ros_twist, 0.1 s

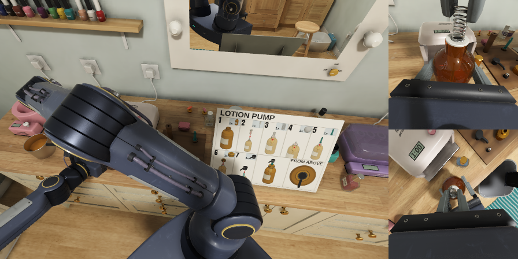R 545 -60 209, 0 -24 -97, -100 0 0, 17. L 549 -67 103, 40 -86 -33, -91 -42 0, 78. Base. Head -42 53. Camera 29 -49 749, 45 -41 -80, -67 -74 0

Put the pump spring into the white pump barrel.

right_twist: {linear: {x: 0.002, y: 0.005, z: -0.019}, angular: {x: 0.00, y: 0.00, z: 0.00}}
right_gripper: {position: 0.009}
left_twist: {linear: {x: 0.000, y: 0.000, z: 0.000}, angular: {x: 0.00, y: 0.00, z: 0.00}}
left_gripper: {position: 0.072}
cmd_vel: {linear: {x: 0.000, y: 0.000}, angular: {z: 0.00}}
head: {pan: 0.00, tilt: 0.00}
